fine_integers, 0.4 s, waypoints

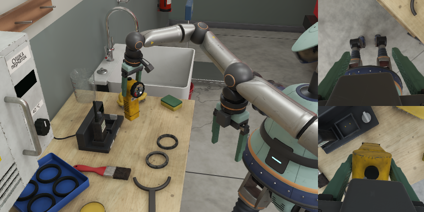R 350 -571 211, 4 -17 -98, -98 -19 0, 60. L 345 -47 282, 0 0 -100, 0 -100 0, 80. Camera 868 371 868, -47 -67 -57, -82 57 0
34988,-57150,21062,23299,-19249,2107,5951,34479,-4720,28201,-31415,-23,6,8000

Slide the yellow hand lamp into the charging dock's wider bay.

39408,-58710,21017,27541,-13063,2650,4872,34454,-4685,28209,-31418,-23,8,8000
